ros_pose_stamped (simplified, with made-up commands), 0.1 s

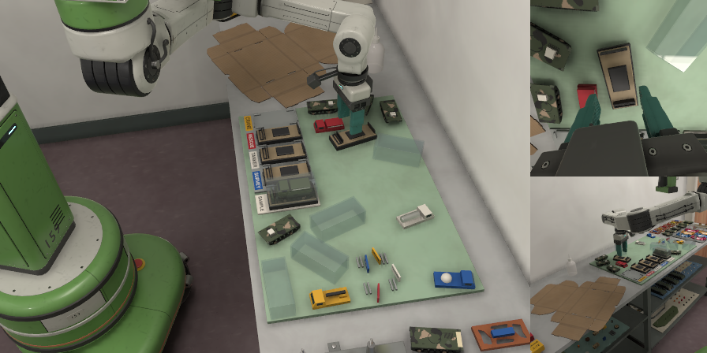R 692 307 69, -1 0 -100, 54 -84 -1, 55. Base. Camera 802 -723 935, -22 67 -71, 97 23 -8
pose: {position: {x: 0.6917, y: 0.3075, z: 0.0693}, orientation: {x: -0.959, y: -0.284, z: 0.003, w: 0.002}}
gripper: {position: 0.0554}
base: {forward: 0.0000, left: 0.0000, turn_left: 0.000}

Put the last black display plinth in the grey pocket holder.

pose: {position: {x: 0.6995, y: 0.3097, z: 0.0579}, orientation: {x: -0.958, y: -0.288, z: -0.001, w: 0.003}}
